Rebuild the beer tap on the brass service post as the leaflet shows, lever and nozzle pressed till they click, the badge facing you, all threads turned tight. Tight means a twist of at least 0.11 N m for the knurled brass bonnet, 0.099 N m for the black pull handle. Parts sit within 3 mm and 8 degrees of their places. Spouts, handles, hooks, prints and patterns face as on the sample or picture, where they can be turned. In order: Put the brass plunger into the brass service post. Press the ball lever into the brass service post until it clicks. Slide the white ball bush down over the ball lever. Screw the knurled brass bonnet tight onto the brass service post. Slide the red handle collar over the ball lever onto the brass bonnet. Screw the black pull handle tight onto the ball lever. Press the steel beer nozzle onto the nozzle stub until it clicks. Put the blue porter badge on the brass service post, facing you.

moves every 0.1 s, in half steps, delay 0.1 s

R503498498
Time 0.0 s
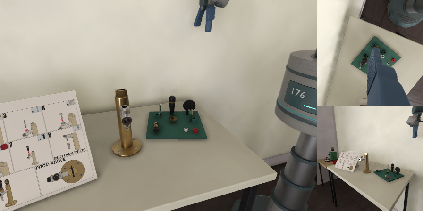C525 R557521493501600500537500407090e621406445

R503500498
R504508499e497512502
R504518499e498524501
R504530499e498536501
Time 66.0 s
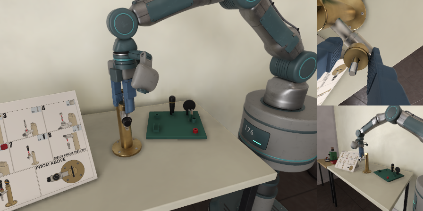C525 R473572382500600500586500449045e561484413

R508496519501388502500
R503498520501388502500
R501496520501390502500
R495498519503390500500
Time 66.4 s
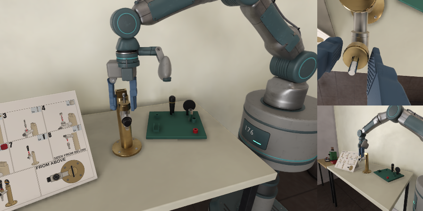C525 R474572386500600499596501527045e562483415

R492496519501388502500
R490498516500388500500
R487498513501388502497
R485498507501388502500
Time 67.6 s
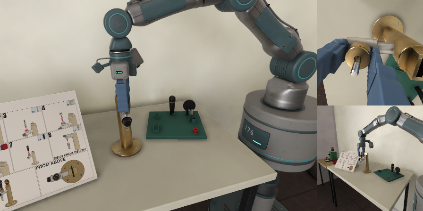C525 R468572389500600500493500600036e558487416

R510498503500546500500
R517498502500592500500
R519498498500614500500
R519498495499614498500
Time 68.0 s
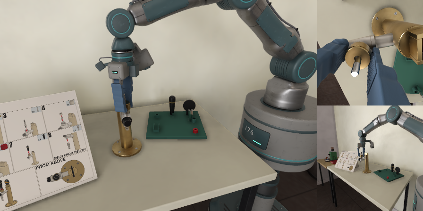C525 R471572389500600500543500590036e560485416

R517498492499614498500
R514498489499614498500
R513498487499614498500
R509498485499614498500
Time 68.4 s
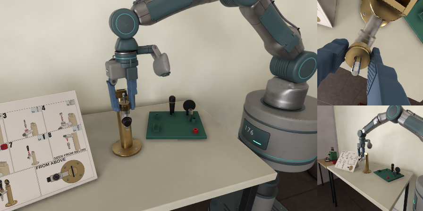C525 R473572386499600501595501531036e561483415

R506496485498614497500
R502498486496614498500
R499498486497614500500
R496498488499616498500
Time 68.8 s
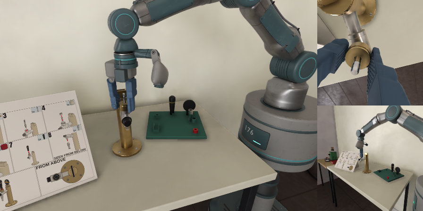C525 R472572382499600501588501452036e561485413

R493498491497616500500
R491498492497614500500
R489498496497614500500
R489498499497610500500
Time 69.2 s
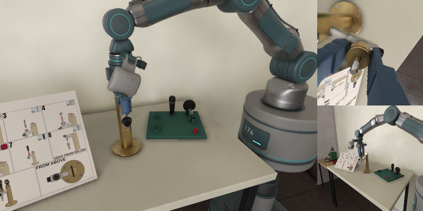C525 R469572380500600502514502401035e558488411

R493498501497584500500
R497498502497556500500
R500498503497542500500
R500498503497540500500
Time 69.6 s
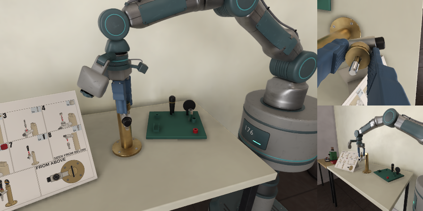C525 R467572380500600502478501403035e556491411

R500498503497540500500
R498498504497546500500
R495498507497570500500
R493498511497596500500
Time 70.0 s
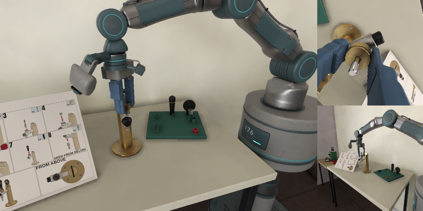C525 R466572381500600501444501417035e555493411

R493498513497610500500
R495498517498614501500
R499498518498614501500
R502498519498614501500
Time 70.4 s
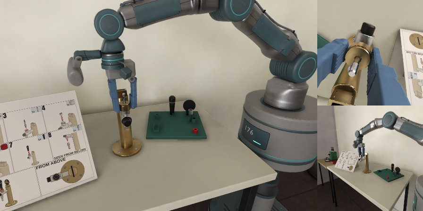C525 R464572384501600501402501483035e554494413

R505498519498614501500
R509498518498614501500
R511498517498612501500
R514498514500604500500
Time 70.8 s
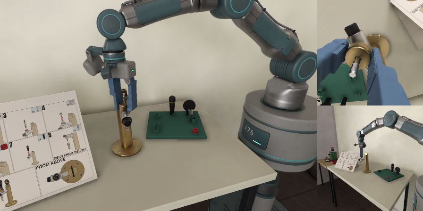C525 R465572387501600500420501560035e555491415

R510498510500568500500
hold
hold
hold
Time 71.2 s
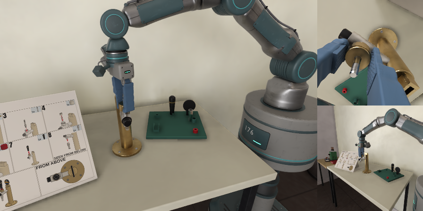C525 R466572388500600500442500581035e556490415

R502496503500500500510
R502498503500500500509
hold
hold
R500496497500476500500
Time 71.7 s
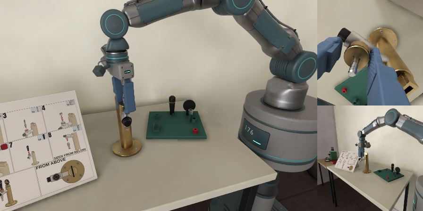C525 R466572389500600500442501581045e556490416

R494496492501432502500
R490498487501400502500
R492498483501390502500
R498498481500388500500
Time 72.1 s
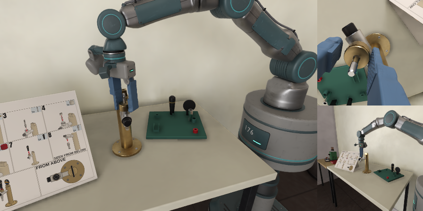C525 R464572387500600500405500532045e554493414

R503496482500388500500
R505496481500388503500
R509498483500388503500
R513498484498388501500
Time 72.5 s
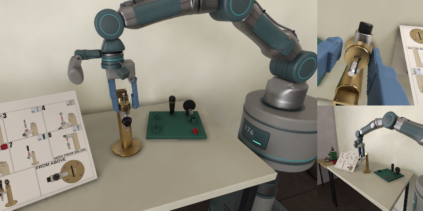C525 R464572383500600501412500453045e554493412

R516496488500390500500
R520496489500390500500
R522496493500388500500
R522498495498388501500
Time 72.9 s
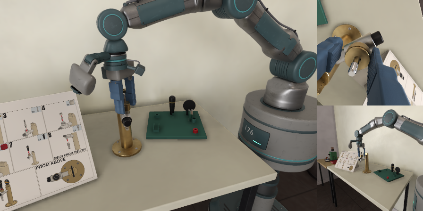C525 R467572380500600501474501403045e556491411

R521498501498388501500
R521496504500388500500
R519496508501388502500
R517498512501390502500
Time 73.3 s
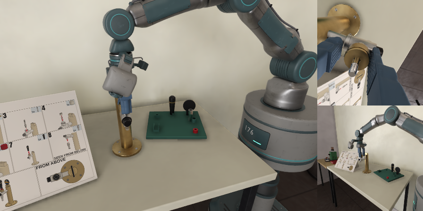C525 R471572380500600500553500415045e559487412

R518498516500390500500
R514498517500388500500
R509496518500388500500
R505498519501388502500
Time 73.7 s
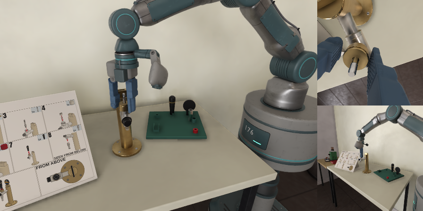C525 R474572384500600499598500481045e561483414

R501498520501388502500
R496496521501388502500
R492496519501390502500
R491498515501390502500
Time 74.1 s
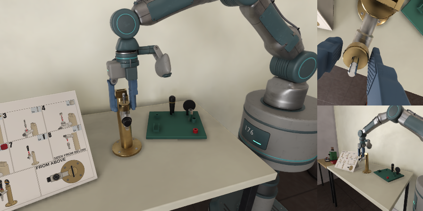C525 R473572388500600499581501558045e561483416

R489498512503388500500
R486498508501388502497
R485498504501388502500
R488498502501412502500
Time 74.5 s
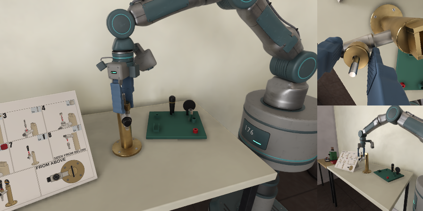C525 R469572390500600500513500599042e559486416

R494496499501456502487
hold
hold
hold
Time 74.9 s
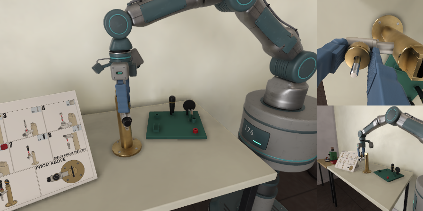C525 R468572389500600500493500600036e558487416

hold
R511496501500546500490
R517496499500590500500
R520496497499610498500
R518496493499612498500
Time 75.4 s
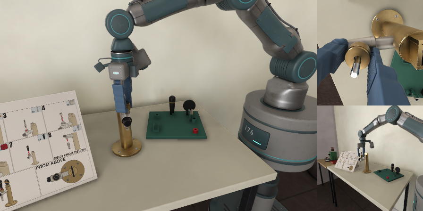C525 R470572389500600500535500594036e560485416

R517496492499612498500
R514496489497612500500
R510496487497612500500
R507496487497612500500
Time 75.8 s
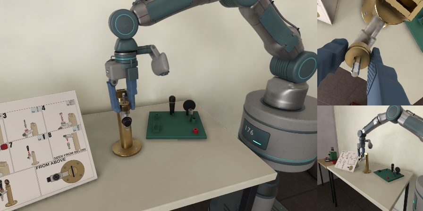C525 R473572386500600501592500539036e561484415

R504496486497612500500
R502496486497612500500
R497496487497612500500
R496496488497606500500
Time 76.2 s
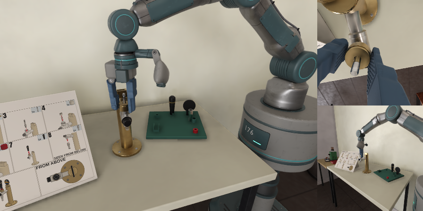C525 R473572383500600501591501459036e560485413

R497496492497582500500
R499496498497554500500
R500496500497540500500
R500496500497538500500
